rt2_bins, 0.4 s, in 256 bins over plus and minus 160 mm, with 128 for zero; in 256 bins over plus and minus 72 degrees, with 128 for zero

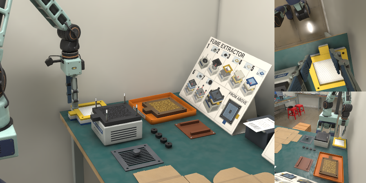R 366 231 87, 0 -1 -100, -1 100 -1, 52. Base. Camera -48 -1366 806, 37 85 -38, 92 -39 1

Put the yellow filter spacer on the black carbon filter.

0 127 135 113 128 128 128 158 128 128 128
